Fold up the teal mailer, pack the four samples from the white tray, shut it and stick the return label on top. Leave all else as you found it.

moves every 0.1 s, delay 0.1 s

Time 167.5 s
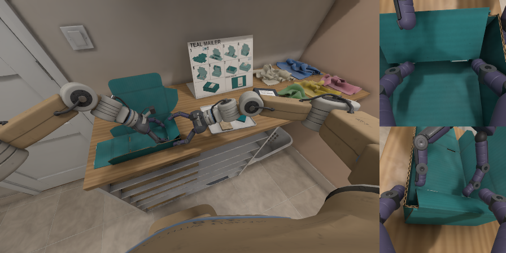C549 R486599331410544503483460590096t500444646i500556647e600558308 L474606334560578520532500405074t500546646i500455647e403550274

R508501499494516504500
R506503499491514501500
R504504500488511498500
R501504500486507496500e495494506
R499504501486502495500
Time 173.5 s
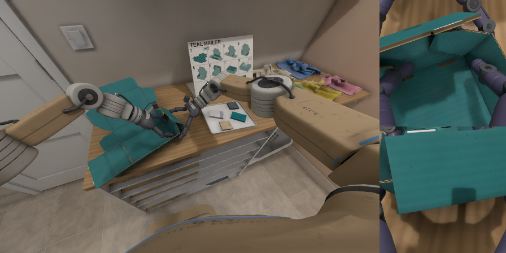C549 R483607346423550461455500589126t500420643i500584641e557547318 L477605340563574524536500407074t500545646i500455647e407550276

Rt500508503i500482507
Rt500513505i500478508
Rt500517506i500476508
Rt500498500i500506499
hold
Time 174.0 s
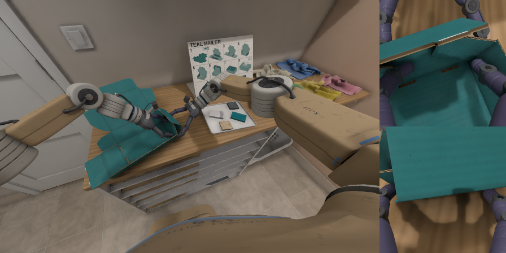C549 R484607346423550461455500589112t500433648i500561650e557548318 L477605340563574524536500407074t500545646i500455647e407550276

hold
hold
hold
hold
R501497498
hold
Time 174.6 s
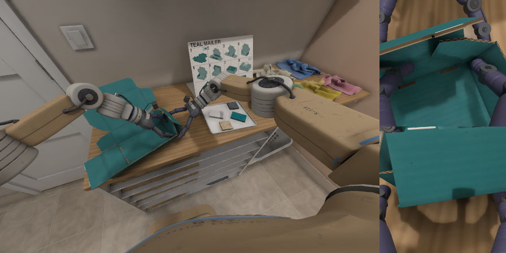C549 R484607346423550461455500589126t500424645i500575646e557547318 L477605340563574524536500407074t500545646i500455647e407550276

hold
R502498497
hold
hold
R501498497
